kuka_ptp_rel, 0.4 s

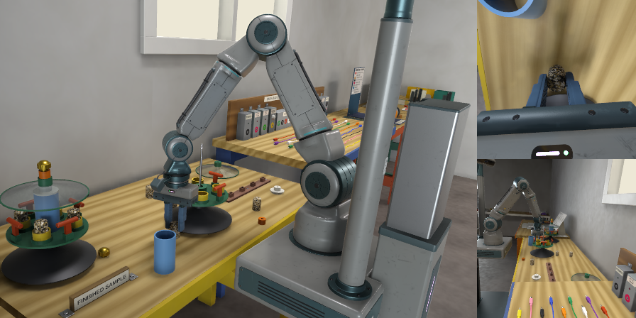R joints 5 29 36 128 -32 32 -52, 412 169 64, 0 0 -100, 95 30 0, 27. Torso joints 460. Base. Camera -296 884 570, 56 -78 -29, -80 -60 7

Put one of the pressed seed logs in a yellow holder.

PTP_REL {A1 19.10, A2 -15.05, A3 11.48, A4 3.27, A5 16.46, A6 8.10, A7 -20.60}
GRIP(24.1)
